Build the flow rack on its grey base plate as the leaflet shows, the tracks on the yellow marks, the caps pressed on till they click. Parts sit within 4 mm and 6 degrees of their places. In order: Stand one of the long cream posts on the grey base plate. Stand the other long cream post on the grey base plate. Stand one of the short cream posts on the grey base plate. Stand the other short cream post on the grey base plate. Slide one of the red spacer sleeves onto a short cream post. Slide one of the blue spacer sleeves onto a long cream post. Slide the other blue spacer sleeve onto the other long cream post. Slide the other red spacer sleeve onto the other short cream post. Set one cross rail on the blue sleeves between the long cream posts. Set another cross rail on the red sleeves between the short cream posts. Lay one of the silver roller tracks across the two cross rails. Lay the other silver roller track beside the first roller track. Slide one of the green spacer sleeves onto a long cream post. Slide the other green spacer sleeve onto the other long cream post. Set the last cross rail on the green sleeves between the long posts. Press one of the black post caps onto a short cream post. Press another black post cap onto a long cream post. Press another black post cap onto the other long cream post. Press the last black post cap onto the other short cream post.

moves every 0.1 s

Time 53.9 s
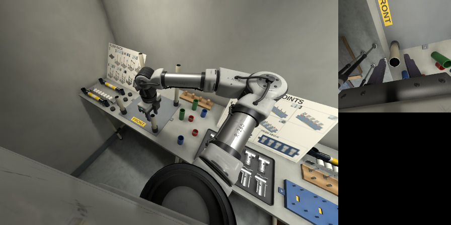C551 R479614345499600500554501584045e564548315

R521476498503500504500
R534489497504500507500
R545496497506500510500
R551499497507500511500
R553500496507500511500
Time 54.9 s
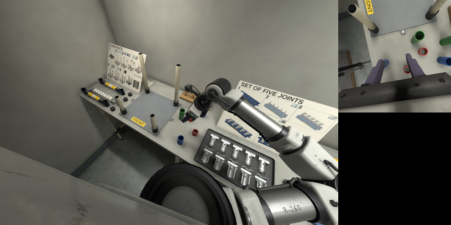C551 R523613341464590522553500585053e595578255

R532541498507500511500
R529542498507500510500
R523535498506500508500
R516526499504500506500
R509514500502500503500
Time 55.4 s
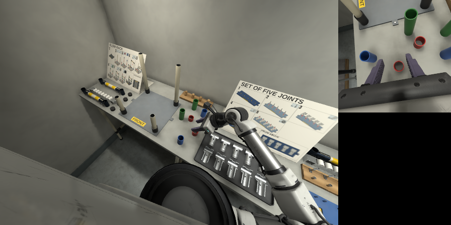C551 R536632340448579532553500585053e589602236

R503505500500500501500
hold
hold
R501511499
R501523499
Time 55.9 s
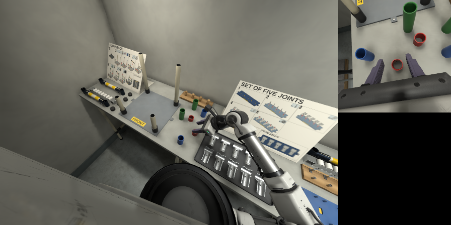C551 R537636340448579532553501585053e588603235

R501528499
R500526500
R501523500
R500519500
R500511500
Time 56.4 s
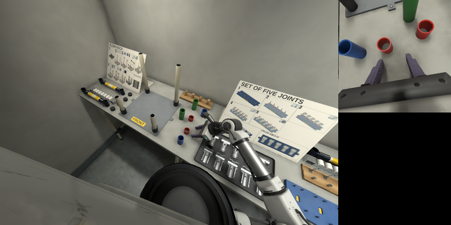C551 R537648340447579532553501585053e585609233

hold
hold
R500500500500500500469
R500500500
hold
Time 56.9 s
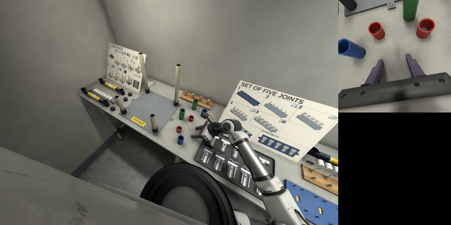C551 R537649340447579532553501585053e585609233

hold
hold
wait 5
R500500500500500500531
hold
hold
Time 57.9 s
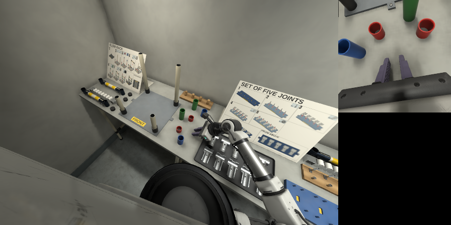C551 R537648340447579532553501585022e585609233

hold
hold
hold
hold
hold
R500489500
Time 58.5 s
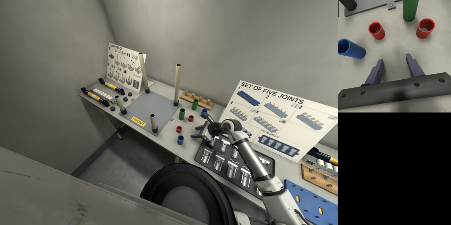C551 R537648340447579532553501585053e585609233

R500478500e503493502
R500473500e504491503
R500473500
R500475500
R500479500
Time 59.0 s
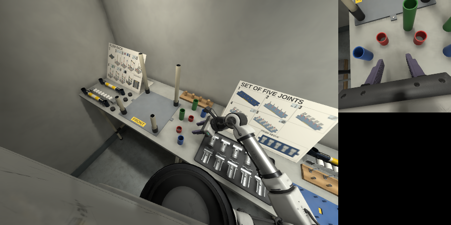C551 R537636340448579532553500585053e588604234

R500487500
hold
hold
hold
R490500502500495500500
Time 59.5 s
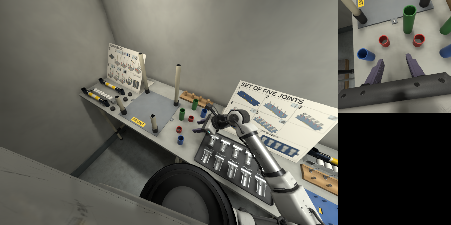C551 R537633340447579532552501585053e588603235

R480500504500490500500
R471501506500487500500
R467500507500485500500
R465500507500483500500
R467500506500484500500
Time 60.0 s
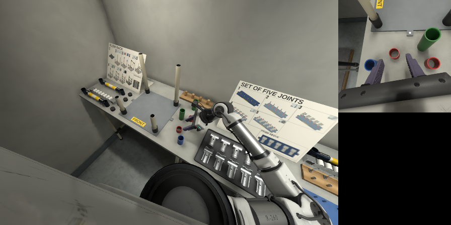C551 R521633343441579516527501596053e590602250

R473500505500487500500
R481500504500491500500
R490500502500495500500
hold
hold
R500500500
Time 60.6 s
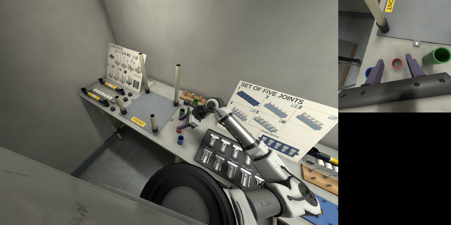C551 R514633345439579509516501599053e590601260

R499502500
R499512500
R499523501
R499528501e494518495
R499527501e495517494
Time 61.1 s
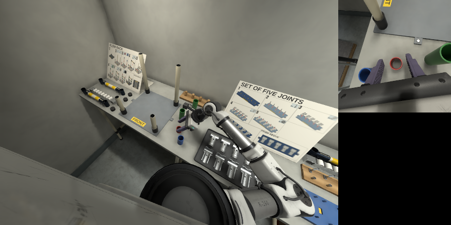C551 R513641345439579509516501599053e588606259

R500524500
R500519500500500500500
R500511500
hold
hold
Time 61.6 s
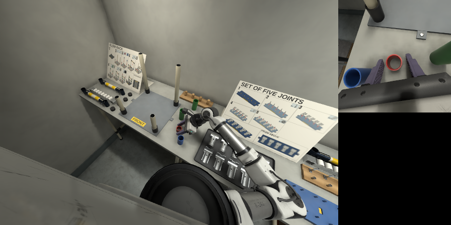C551 R513649345439579509516501599053e587610258

R500500500501500500469
hold
hold
hold
hold
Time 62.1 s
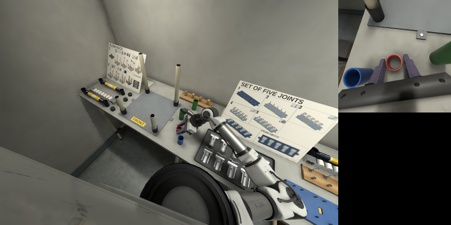C551 R513649345439579510516500599042e587610257

hold
hold
hold
R500485500
R499469500
R495458500
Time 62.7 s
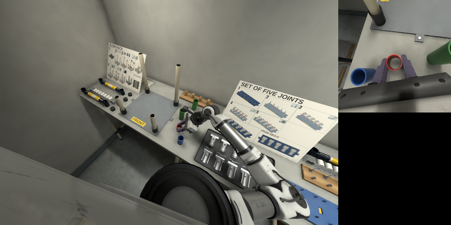C551 R513642345439579510516500599033e588607258

R491454500499500500500
R488451500
R485450501
R484449500
R482450500500500501500
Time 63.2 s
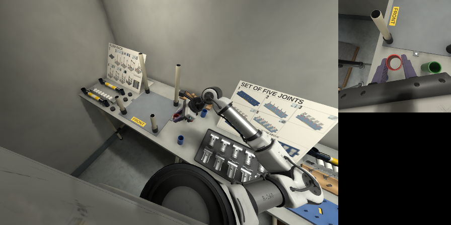C551 R507616345440579510516500599033e591593267

R477458500
R471469500
R461483501
R453494501
R452500500
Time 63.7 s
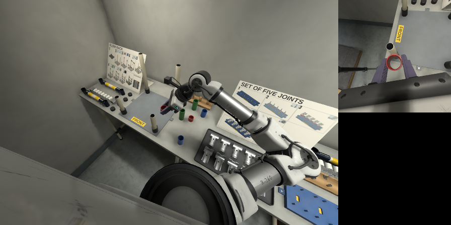C551 R492603345439579510516501599033e589583282

R459503500
R473510500
R487515500
R496511500
R499504500
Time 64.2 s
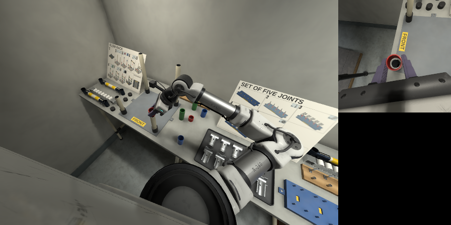C551 R476607345439579510517501599033e585582291

hold
hold
R500501500
R500503500
R500505499
R500506499
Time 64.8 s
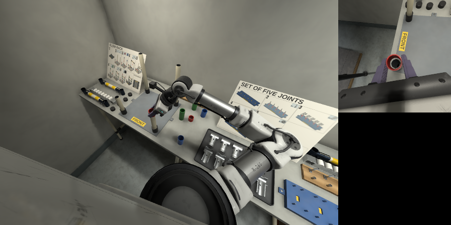C551 R476609345439579510517501599033e585583291

R500506500
R500505500
R500505500
R500505500
R500504500
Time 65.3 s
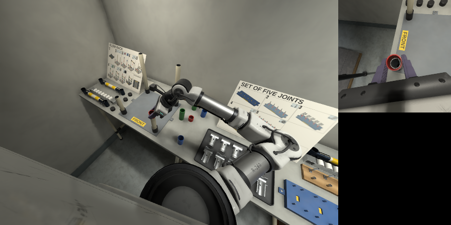C551 R476611345439579510517501599033e585584290

hold
hold
hold
R500511500
R500522500
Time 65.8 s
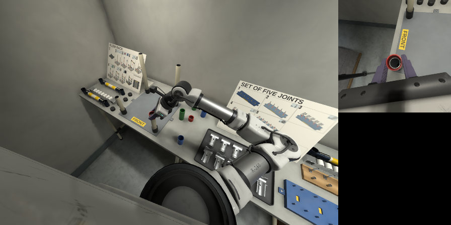C551 R476615345439579510516501599033e585585290

R500532500
R501537500e499520493
R501538499e498520493
R500536499500500499500e498519494
R500530500
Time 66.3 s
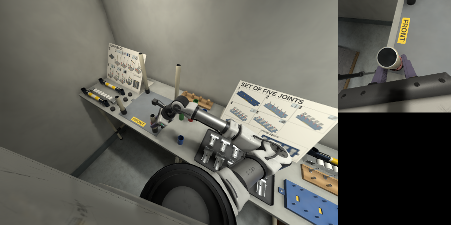C551 R476634345439579509516501599033e585596287

R500521500
R500511500
hold
R501501500
hold
R500500500500500500500
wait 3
R500500500500500500521
hold
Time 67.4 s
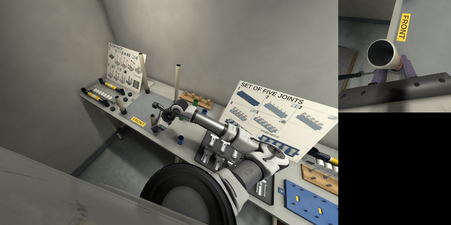C551 R476638345439579510516500599033e584598286

hold
hold
hold
hold
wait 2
R508490499499500500500
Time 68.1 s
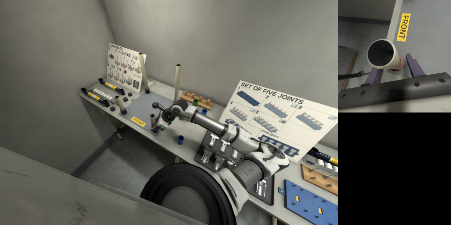C551 R476638345439579510516500599054e584598286

R517480497
R523474495
R525473494
R529481490501500502500
R532491484501500505500
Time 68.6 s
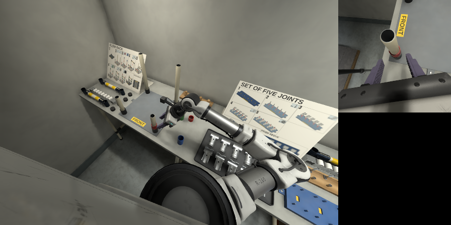C551 R486626343439579510517501599054e590593275

R535499479501500508500
R538504477501500508500
R538507475501500508500
R536507476501500508500
R530505481501500507500e489518456
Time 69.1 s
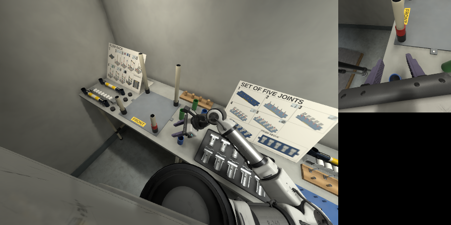C551 R507627330428568512517500599054e589603243

R522504486500499505500e491513471
R512503492
hold
R500500500
R500500501500500500500
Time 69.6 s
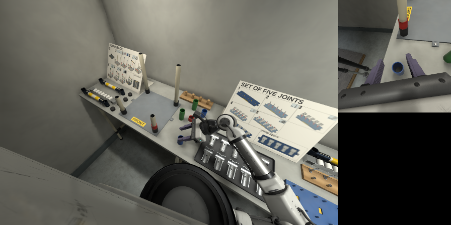C551 R513628326424564512516501599054e587607235

R500502500
R500512500
R500523500
R500528500
R501527500
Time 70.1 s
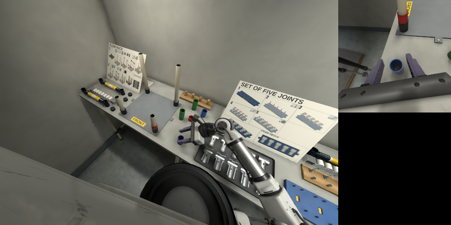C551 R513636326424564512516501599054e585610233

R500524500
R500520500
R500512500
hold
hold
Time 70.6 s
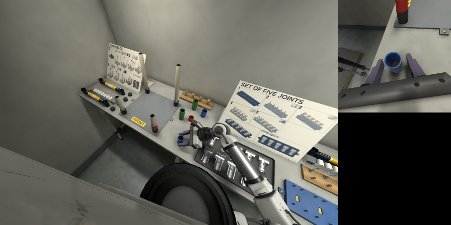C551 R513644326424564512516501599054e583613232

R500500500500500500469
hold
hold
hold
hold
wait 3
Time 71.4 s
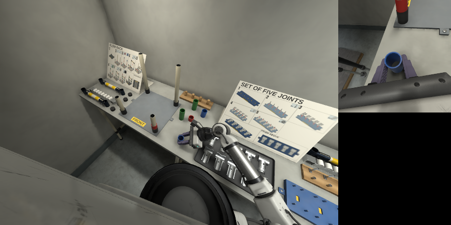C551 R513645326424564512516501599034e583613232

hold
hold
R500485500
R499469502500501500500
R496458508500505500500
R492454515500509500500
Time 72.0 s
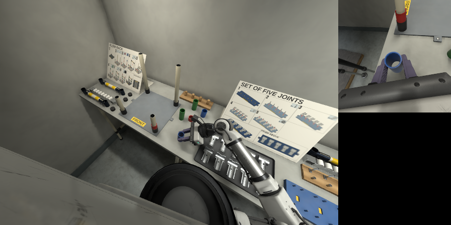C551 R513634327425564514520501598033e586609234

R489452521500512500500e510483519
R487452524500514501500
R487452526501515501500
R487451527501515501500
R487451526501515501500
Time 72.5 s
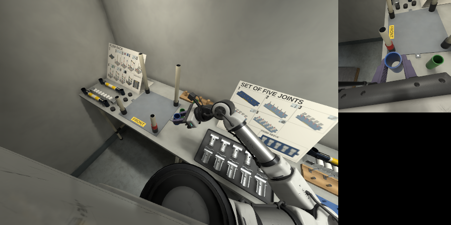C551 R506608340431565532543501590033e592595247

R487451526501516500500
R488452526500516500500
R488452527500515500500
R486455530501516501500
R484458533501517501500
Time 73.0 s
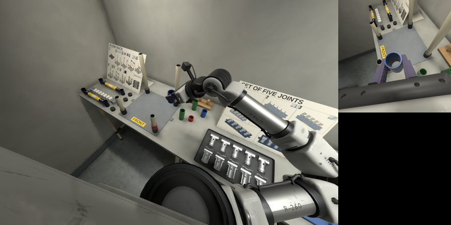C551 R500583354444565550567501574033e594569263

R482463536501517500500
R479468540501517500500
R477476544501517500500
R476484547500517500500e471464548
R476492549500517500500e469483555
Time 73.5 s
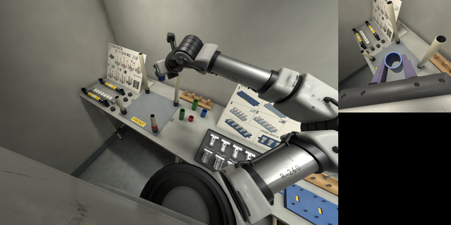C551 R488568376462565565586500550033e583543285

R475497549501516500500e467499559
R475499549501516500500e462500556
R475499549500516500500e459505554
R475498548500516500500e455502549
R476497548500516499500e451498543
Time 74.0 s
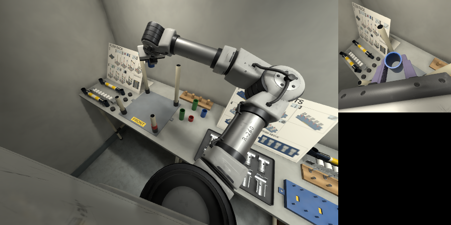C551 R475566402482565574597501524033e562542314

R476495548501516499500e447503541
R476494548501516499500e444505537
R476493547500515499500
R477491546500515499500
R479492541500514499500
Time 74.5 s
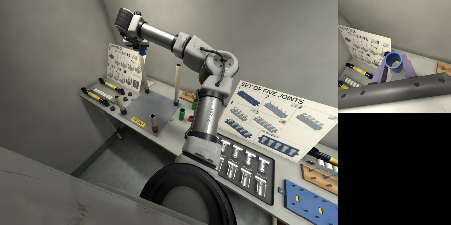C551 R461561427503565576600500496033e532541332

R483497534500512500500
R490507523501508500500
R496516512
R500514505500501499500
hold
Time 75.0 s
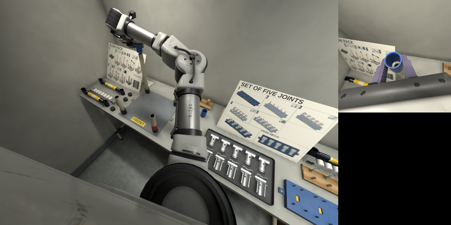C551 R456563438513564575599500483033e516543336

hold
hold
hold
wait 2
R500501500
hold
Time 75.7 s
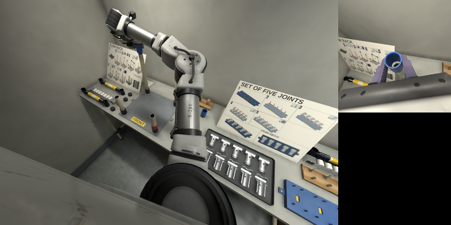C551 R456563438513565575599500483033e516544336

hold
hold
R501501500
R501503500
R500505501
R500505501
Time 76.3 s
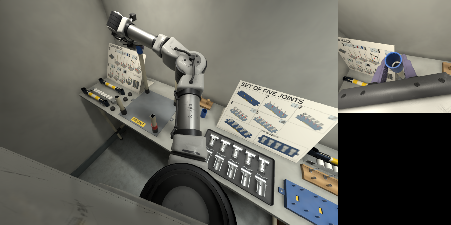C551 R456565438513565575599499483033e516544336

R500505500
R500505499
R500505500
R500505500
R500505500
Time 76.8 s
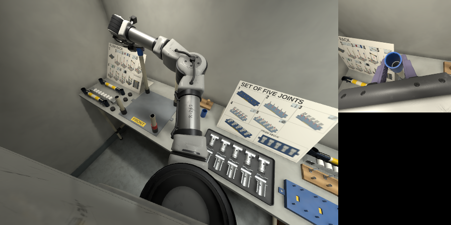C551 R456568438513565575599500483033e517545337

hold
hold
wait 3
R500499500
hold
R499499500
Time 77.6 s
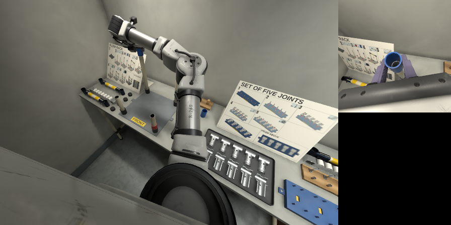C551 R456568438513565575599500483033e517545337

hold
hold
R500512500
R500525500
R501536500
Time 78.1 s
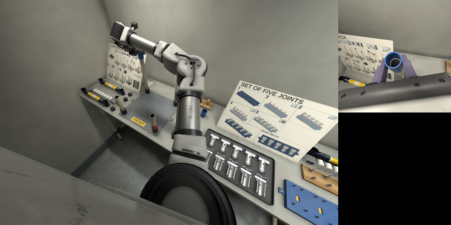C551 R456573438513565575599499483033e517548337

R500541500
R500543500
R500543500499500500500
R500543499
R500544499
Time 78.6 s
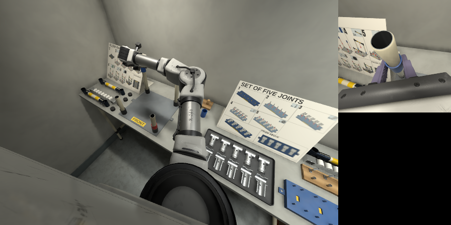C551 R456595438513565575599499483033e520558339

R500543500
R500543500
R500543499
R500543499
R500543500
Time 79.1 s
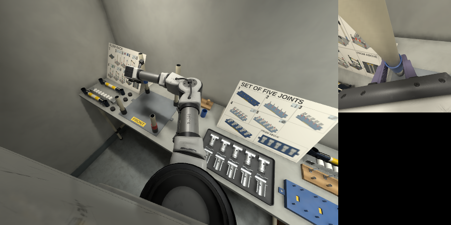C551 R456621438513565575599499483033e520569340

R499541500
R500533500
R500523500
R500512499
hold
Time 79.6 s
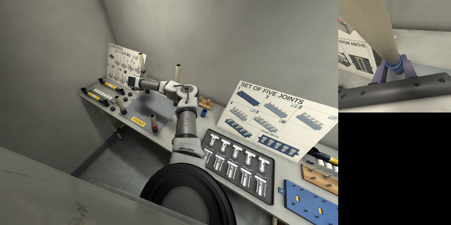C551 R456633438513565575599500483033e519577341

hold
R500500500500500500500
hold
hold
hold
R500500500500500500520
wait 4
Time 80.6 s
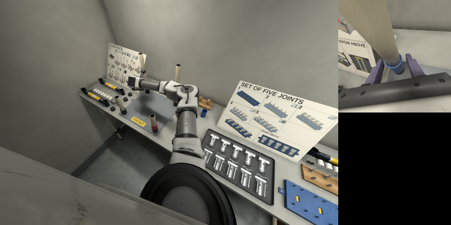C551 R456633438513565575599500483053e519577341

hold
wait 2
R498492489499500500500
R497483477
R500477469500501500500
R505477465500503500500
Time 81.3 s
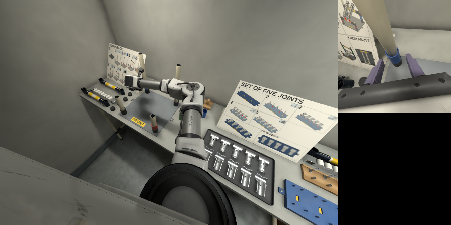C551 R456626428514565575598500482053e524574340

R516481462500506500500
R527486460500509500500
R534489459499510500500
R536490459499510500500e531488488
R538491460500510500500e529487487
